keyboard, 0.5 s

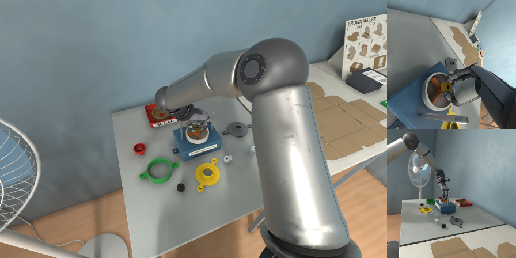R 14 482 443, 1 100 1, 89 -1 45, 16, tips 11 25 104, 22 54 105, 4 52 104, -9 35 47. Base. Head -22 48. Camera 581, 0 74 67, 100 0 0

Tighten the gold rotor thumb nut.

> e12 x16 index 0 -1 -1
